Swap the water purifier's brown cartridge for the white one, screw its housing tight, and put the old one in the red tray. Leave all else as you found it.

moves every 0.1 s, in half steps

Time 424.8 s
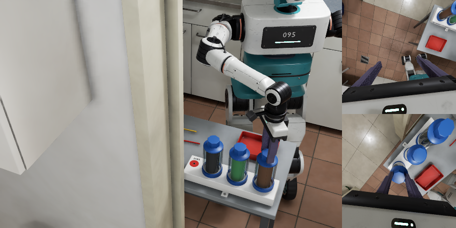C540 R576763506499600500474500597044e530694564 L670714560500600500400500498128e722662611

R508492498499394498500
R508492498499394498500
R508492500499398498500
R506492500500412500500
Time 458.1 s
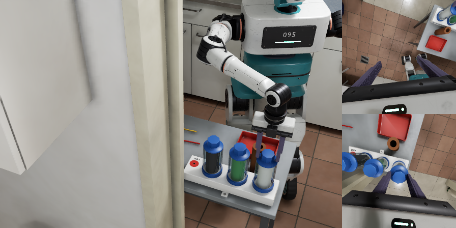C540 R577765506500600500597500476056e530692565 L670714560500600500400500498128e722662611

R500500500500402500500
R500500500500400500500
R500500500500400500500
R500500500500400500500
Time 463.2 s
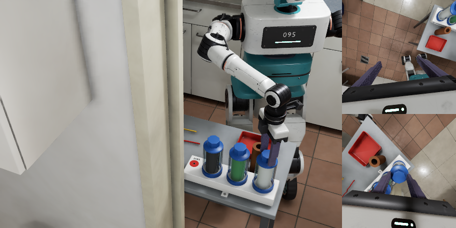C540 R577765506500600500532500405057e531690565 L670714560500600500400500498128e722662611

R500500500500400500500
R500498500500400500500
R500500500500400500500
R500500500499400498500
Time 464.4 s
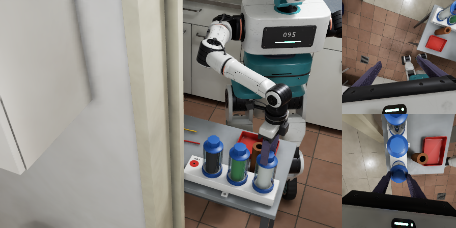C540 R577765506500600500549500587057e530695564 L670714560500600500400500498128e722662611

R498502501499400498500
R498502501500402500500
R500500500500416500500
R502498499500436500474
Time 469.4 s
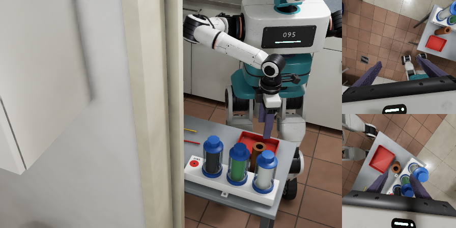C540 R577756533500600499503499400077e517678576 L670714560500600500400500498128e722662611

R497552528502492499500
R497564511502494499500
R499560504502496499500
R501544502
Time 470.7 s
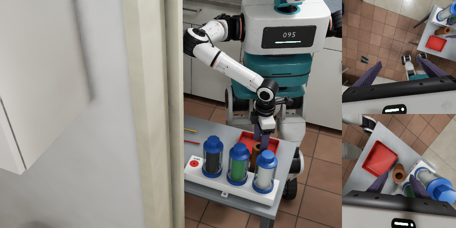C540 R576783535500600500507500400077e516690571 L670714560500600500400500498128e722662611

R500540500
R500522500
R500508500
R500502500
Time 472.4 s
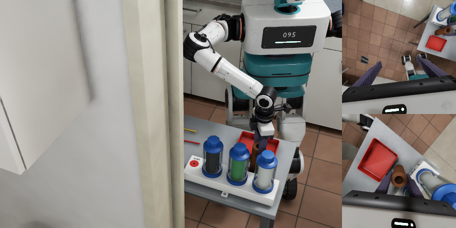C540 R576788535500600500508500400049e516692570 L670714559500600500400500498128e722662611

R502446506500492500500
R502446516500490500500
R506450544500488500500
R512460571500484500500
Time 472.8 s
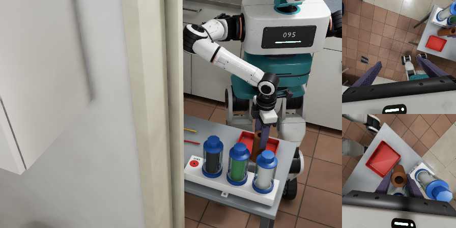C540 R577776540500600500516500401049e514685574 L670714559500600500400500498128e722662611

R512482586500482500500
R511504590500482500500
R511524576502486499500
R508538552502488499500
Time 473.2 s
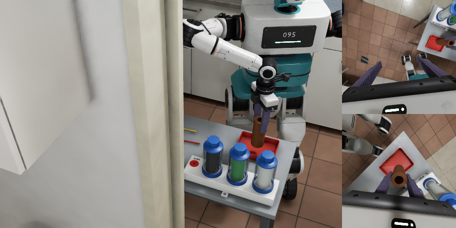C540 R580776558500600499528499404049e511682576 L670714560500600500400500498128e722662611

R504550528502492499500e513512488
R501554510502496499500e513516486
R501542502e509520487
R499530498500498500530e506518490
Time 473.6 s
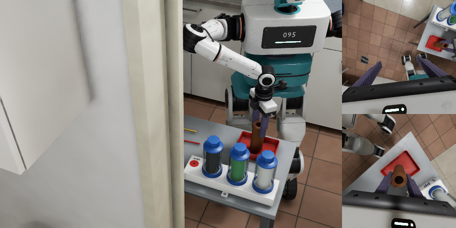C540 R580787562500600500532500405049e514686573 L670714560500600500400500498128e722662611

R499516498
hold
hold
R500500500
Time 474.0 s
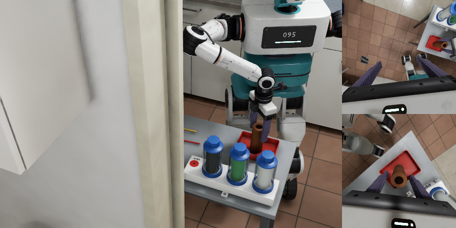C540 R580789562500600500533500406079e514687573 L670714560500600500400500498128e722662611

hold
hold
hold
R500476500
R500448500
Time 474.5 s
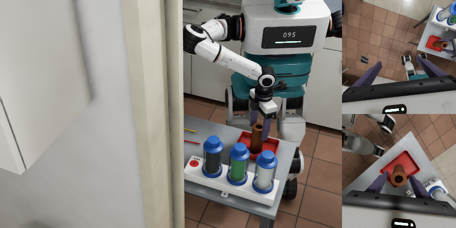C540 R580785562500600500533500406079e514686573 L670714559500600500400500498128e722662611

R496424499
R489408499500500500540
R477404500500500500540
R469410500501500502540
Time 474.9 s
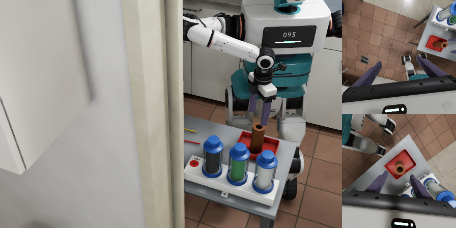C540 R577765562500600499533499406092e508679581 L670714560500600500400500498128e722662611

R471430500501500502540
R479452500500500500525
R489476499
hold
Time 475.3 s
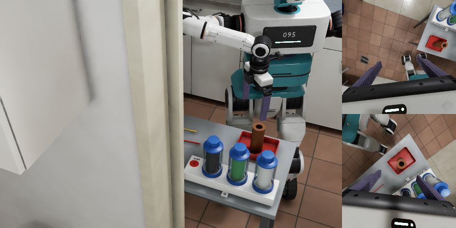C540 R573756562500600499533499406128e503676586 L670714560500600500400500498128e722662611

hold
hold
hold
hold
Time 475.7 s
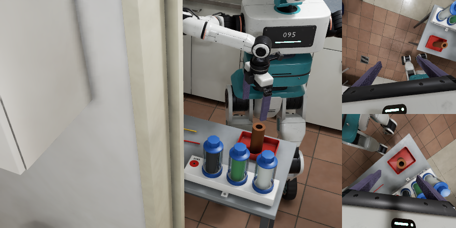C540 R573756562500600500533500406128e503676586 L670714560500600500400500498128e722662611

hold
hold
hold
hold
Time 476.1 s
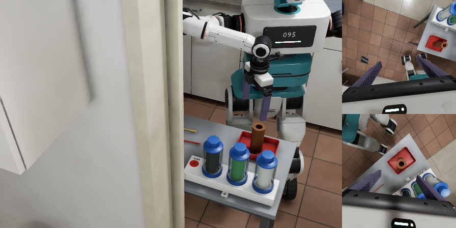C540 R573756562500600500533500406128e503676586 L670714560500600500400500498128e722662611

done
